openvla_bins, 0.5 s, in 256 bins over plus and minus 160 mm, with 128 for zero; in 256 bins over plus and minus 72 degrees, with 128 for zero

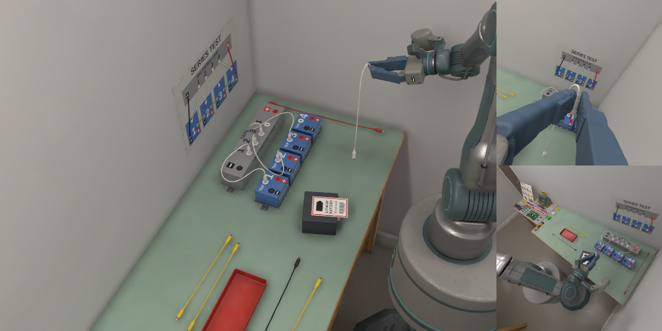R 357 -280 1501, -85 -2 52, 36 -76 55, 7. Camera 1447, -7 -66 -75

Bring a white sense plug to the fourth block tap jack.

160 135 149 123 132 134 20
